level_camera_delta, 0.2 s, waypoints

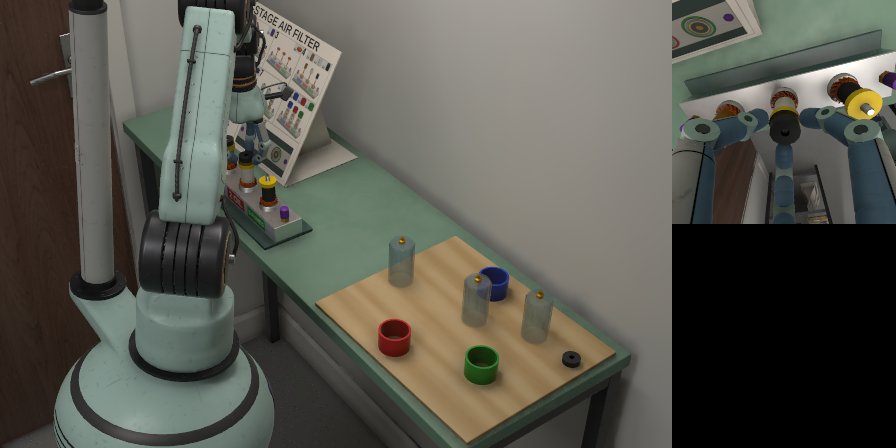R -186 1021 1634, 0 100 -1, -16 -1 -99, 34, tips 0 -25 146, 22 13 147, -22 13 146. Base. Camera 1991, -1 59 81, 100 1 0

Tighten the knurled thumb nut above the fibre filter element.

R500500500500501500491t500504500i495498500m503498500 B500500500
